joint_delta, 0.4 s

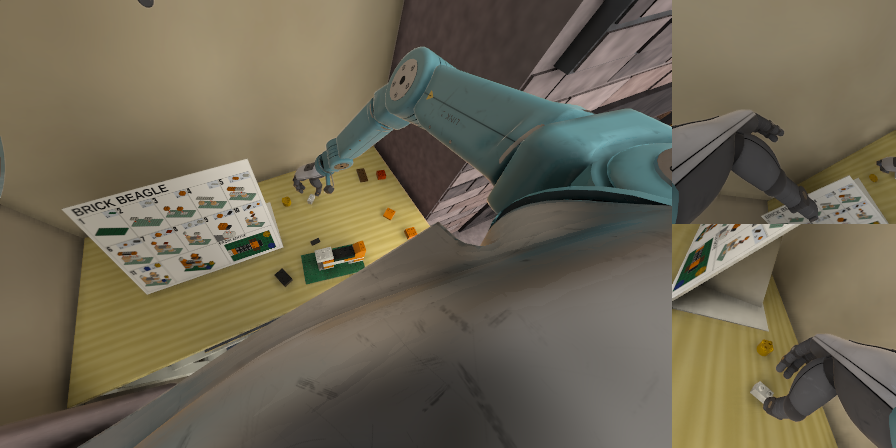R joints 83 21 -148 62 76 7 36, 548 -201 777, 0 0 -100, 79 61 0, 41, tips 15 19 124, 24 74 126, 6 74 125. L joints 98 -13 -37 63 26 -115 43, 542 -31 1323, 0 0 -100, -100 0 0, 96, tips 15 12 123, 21 -106 124, 4 -106 125. Torso joints 380. Base. Camera 100 -34 1417, 40 -25 -88, -53 -85 0

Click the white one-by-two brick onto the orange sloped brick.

R489505514495482495504499t500502500i500498500m500499500 B500500500
